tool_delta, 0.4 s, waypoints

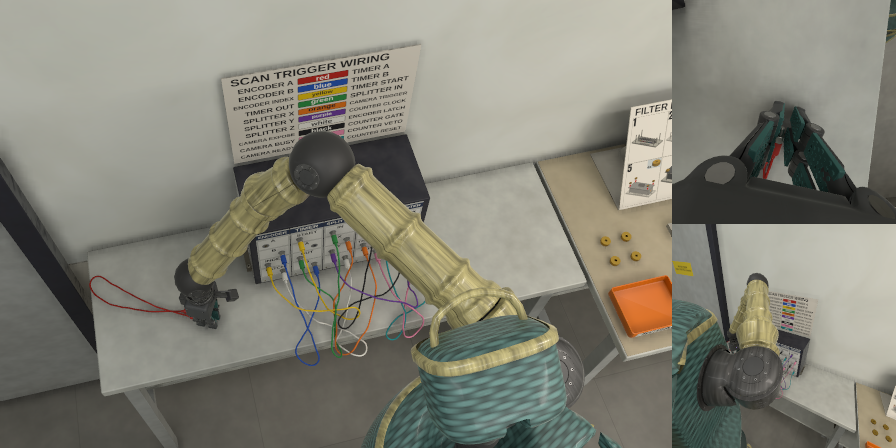R -260 1709 696, 1 100 0, -21 0 -98, 12. Base. Camera 1729, 3 87 49, 100 -3 0

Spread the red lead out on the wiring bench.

R500500492500500500489 B500500500
